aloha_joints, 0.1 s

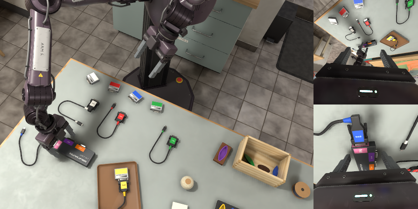R joints -49 110 13 75 -40 35 51, 474 -553 850, 21 24 -95, -75 66 0, 88. L joints 126 1 -92 101 -52 16 132, 364 -225 1117, 16 -50 -85, 95 30 0, 84. Torso joints 701. Camera 926 -417 1895, -45 21 -87, 26 96 10
[2.198, 0.017, -1.612, 1.761, -0.909, 0.272, 2.308, 0.77, -0.857, 1.928, 0.223, 1.302, -0.697, 0.602, 0.898, 0.80, 0.701]

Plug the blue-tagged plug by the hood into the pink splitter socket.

[2.198, 0.018, -1.611, 1.763, -0.910, 0.271, 2.309, 0.77, -0.669, 1.924, 0.160, 1.335, -0.833, 0.612, 0.855, 0.80, 0.701]
